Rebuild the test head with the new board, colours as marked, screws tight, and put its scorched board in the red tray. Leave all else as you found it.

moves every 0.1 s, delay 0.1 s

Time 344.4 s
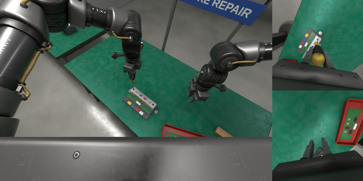C560 R572646320500600500500500400026e625549310 L493635350500600500546500589032e442537332 E500560

L500501500500556500500
L500501500500556500500
L501501500500556500500
L501501500500556500500
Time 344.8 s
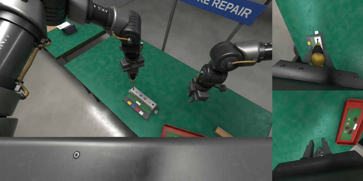C560 R572647320500600500500500400026e625549310 L493635350500600500596500529032e444532330 E500560

L501501500500556500500e504498499
L500501500500556500500e501501500
L500501500500555500500e499504501
L500501500499556500500
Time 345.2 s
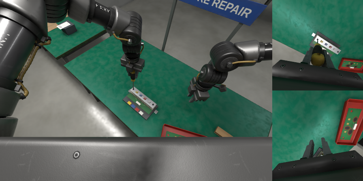C560 R572646320500600500500500400026e624549310 L493635350500600500587500451032e446529329 E500560

L500501500499556500500e500501500
L500501499500556500500e498503501
L500501499500555500500
L499501500499556500500e499500500
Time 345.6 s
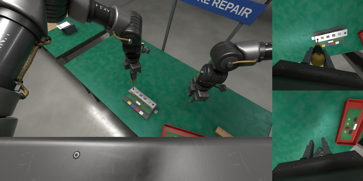C560 R572646319500600500500500400026e624549309 L493635350500600500527500404032e446529330 E500560

L499501500499556500500e498503501
L499501499500555500500
L499501499500556500500e501500500
L500501499500556500500
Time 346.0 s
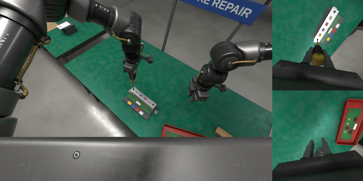C560 R572646320500600500500500400026e625549309 L493635350500600500450500414032e446529329 E500560

L500501500499552500500
L499501500499534500500
hold
L500501500500502501500
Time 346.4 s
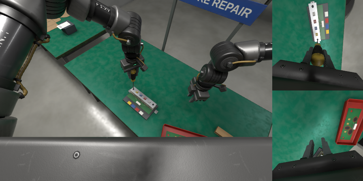C560 R572646320500600500500500400026e625549309 L493635350500600500410500457032e448527329 E500560

hold
hold
L499498500500496500500
L499496500500489500500
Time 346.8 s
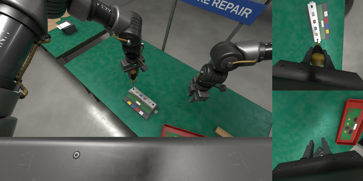C560 R572646320500600500500500400026e624549309 L493635350500600500410500457032e449526328 E500560

L499495500500471500500
L500497500500453500500
L500499500500443500500
L500500500500442500500
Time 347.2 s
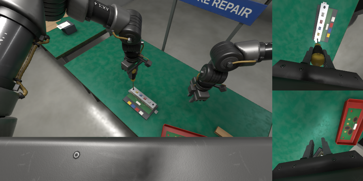C560 R572646319500600500500500400026e625549309 L493634350500600500440500420032e446528329 E500560

L500500501501442500500
L500500500501442500500
L500499500500441500500
L500500500500442500500
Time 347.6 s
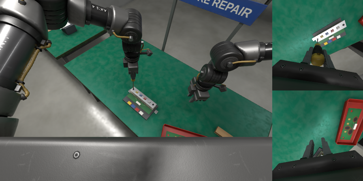C560 R572646319500600500500500400026e625549309 L493634350500600500519500402032e442534331 E500560

L500500500500442500500
L500500501500443500500
L499500500500442500500e498506501
L499500500500441501500e500500500
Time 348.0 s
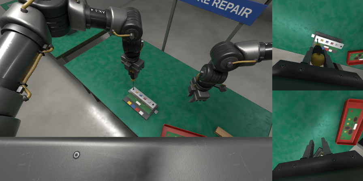C560 R572646319500600500500500400026e625549309 L493634350500600500585500447032e440541332 E500560

L500499499500442500500e500499500
L500499499500442500500e499500500
L500499500500442500500e500497500
L499500499500442500500e500501500
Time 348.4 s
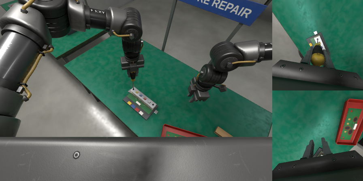C560 R572647320500600500500500400026e624549309 L493634350500600500596500527032e439541332 E500560

L499500499500441500500e500499500
L499501499500441500500e500502500
L500499500500441500500e503497499
L500500499500442500500e500500500
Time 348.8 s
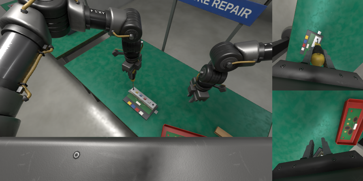C560 R572647319500600500500500400026e625549309 L493634350500600500544500590032e439541332 E500560

L500499499500442500500e500499500
L500500500500444500500
L500503499500458500500
L500505500500477500500
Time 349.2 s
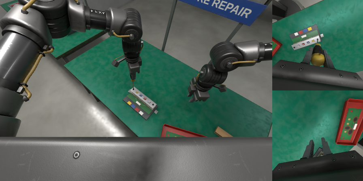C560 R572647320500600500500500400026e624549309 L493634350500600500467500594032e439542332 E500560

L499504500500510500500
L500501500500538500500
L500501500500553500500
L500501500500556500500
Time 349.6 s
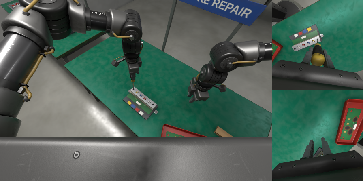C560 R572647320500600500500500400026e625549310 L493635350500600500489500599032e439543333 E500560

L500501500500556500500
L500501500500556500500e508485497
L500501500500556500500
L500501500500556500500
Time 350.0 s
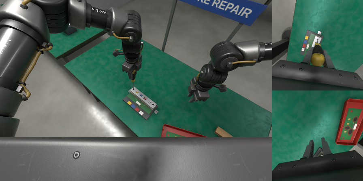C560 R572646319500600500500500400026e625549310 L493635350500600500563500577032e441537332 E500560

L500501500500556501500
L500501501500556500500e511485496
L500501500500555500500
L500501500500556500500e506494498
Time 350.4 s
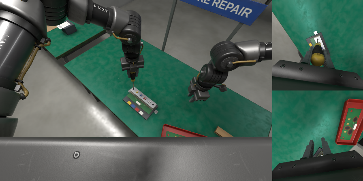C560 R572646320500600500500500400026e625549309 L493635350500600500600500509032e444532330 E500560

L501501500500556500500e503501500
L500501500500556500500e502501500
L500501500500555500500e501501500
L500501500500555500500e500501500
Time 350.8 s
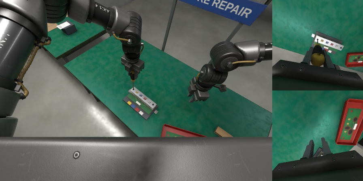C560 R572646319500600500500500400026e625549309 L493635350500600500576500435032e446529329 E500560

L500501500500555500500e499503501
L500501500500556500500
L500501500500556500500e500500500
L500501500500556500500
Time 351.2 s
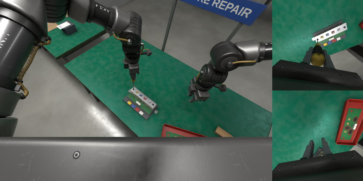C560 R572646320500600500500500400026e625549309 L493635350500600500507500400032e447529330 E500560

L500501500500556500500e498503501
L499501500500555500500e498503501
L499501499500556500500
L499501500500552500500
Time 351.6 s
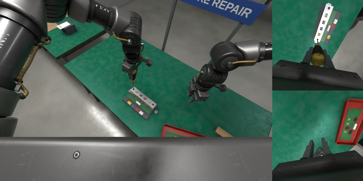C560 R572646320500600500500500400026e625549309 L493635350500600500434500425032e446529329 E500560

L500501500500534500500
hold
L500501500
L500501500500500500500
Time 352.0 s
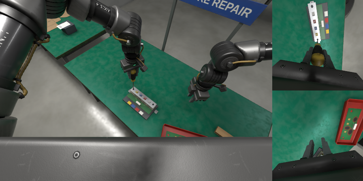C560 R572646320500600500500500400026e624549310 L493635350500600500410500457032e448526329 E500560

hold
L500500500500498500500
L500497500500494500500
L500495501500481500500
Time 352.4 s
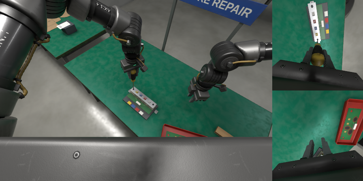C560 R572646320500600500500500400026e625549309 L493635350500600500410500456032e448526328 E500560

L500496501500461500500
L500498500500447500500
L500499500500443500500
L500500500500442500500
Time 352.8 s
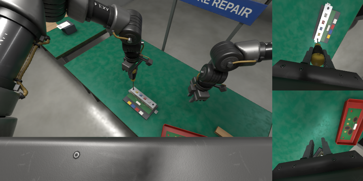C560 R572646319500600500500500400026e625549309 L493634350500600500448500414032e446529329 E500560

L500500500500442500500
L500500500500441500500
L499500500500442500500
L499500500501441500500
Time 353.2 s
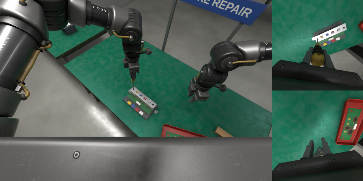C560 R572646319500600500500500400026e625549309 L493634350500600500529500404032e442535331 E500560

L499500500501442500500e495511502
L500499501500441500500
L500499500500442500500e501502500
L500500500500441500500
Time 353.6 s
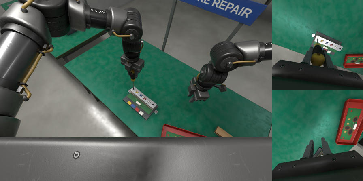C560 R572646319500600500500500400026e625549309 L493634350500600500590500457032e440541332 E500560

L500500499500442500500e500500500
L499500499500441500500e501500500
L499499499500442500500e500498500
L499500499500442500500e500501500
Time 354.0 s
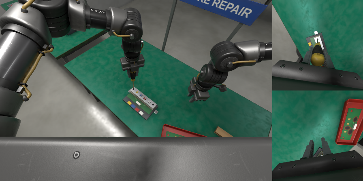C560 R572646319500600500500500400026e625549309 L493634350500600500593500538032e440541332 E500560

L500500500500442500500e499499500
L500500499500442500500e500500500
L500499499500442500500e500499500
L500499499500441500500e500500500
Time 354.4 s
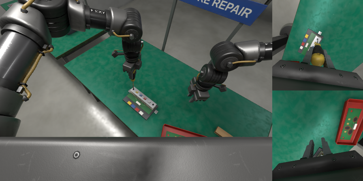C560 R572646319500600500500500400026e625549309 L493634350500600500535500594032e440541332 E500560

L500499500500441500500e500500500
L500501500500451500500
L500505500500466500500
L500505500500493500500
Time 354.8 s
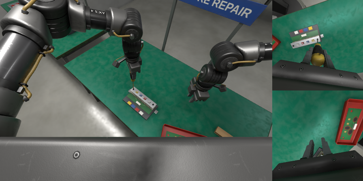C560 R572646319500600500500500400026e625549309 L493635350500600500462500592032e439542332 E500560

L499503500500525500500e503493499
L499501500500547500500
L500501500500555500500
L500501500500556500500
